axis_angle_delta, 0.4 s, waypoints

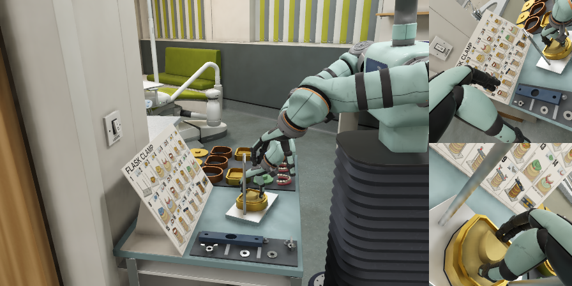R 482 96 817, 0 0 -100, 92 -39 0, 47, tips 13 10 105, 18 69 105, 4 70 105. L 437 400 1059, 0 0 -100, -77 64 0, 81, tips 13 10 103, 18 -89 104, 3 -90 105. Base. Camera 500 1138 1396, 10 -93 -35, -100 -9 -4

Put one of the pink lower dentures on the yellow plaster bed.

right position: -5.3 -0.8 3.5; rotation: 0.00 0.00 1.00 8.0; gripper: 7.6; thumb: 0.0 -1.5 0.0; index: 0.0 1.5 0.0; middle: -0.1 1.4 0.0
left position: 0.0 0.0 0.0
base: 0.0 0.0 0.0
